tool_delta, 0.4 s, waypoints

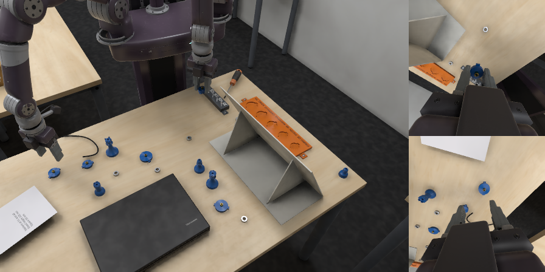R -511 823 654, 1 100 1, -95 1 31, 58. L -4 737 899, 0 100 0, -91 0 41, 30. Base. Camera 942, 0 75 67, 100 0 0

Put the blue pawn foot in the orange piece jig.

R511526558499501526500 L457423490499499511490 B500500500
